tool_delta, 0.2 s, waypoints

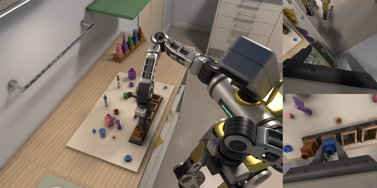R 22 957 776, 0 100 1, 36 -1 93, 36. L 216 633 308, 0 100 0, 35 0 -94, 110. Base. Camera 1837, 1 70 71, 100 -1 0

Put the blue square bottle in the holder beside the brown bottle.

R500500500500500500513 L500500500 B500500500
